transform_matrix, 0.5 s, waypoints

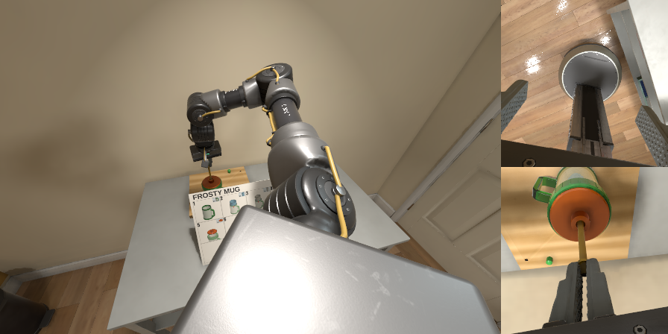R 486 -557 273, 23 -23 -95, 71 71 -1, 7. L 363 136 535, 0 0 -100, 0 -100 0, 110. Base. Head -67 40. Camera 84 -79 764, 30 -70 -65, -92 -39 0
right matrix: -0.668 0.709 0.225 0.486 0.669 0.705 -0.234 -0.557 -0.325 -0.006 -0.946 0.273; gripper: 0.007
left matrix: 1.000 0.001 0.000 0.363 0.001 -1.000 0.000 0.136 0.000 0.000 -1.000 0.535; gripper: 0.110
base: 0.000 0.000 0.000
head: -1.170 0.703

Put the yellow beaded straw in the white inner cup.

right matrix: -0.660 0.716 0.227 0.485 0.676 0.698 -0.237 -0.557 -0.328 -0.003 -0.945 0.241; gripper: 0.024
left matrix: 1.000 0.001 0.000 0.362 0.001 -1.000 -0.001 0.137 0.000 0.001 -1.000 0.535
head: -1.167 0.702
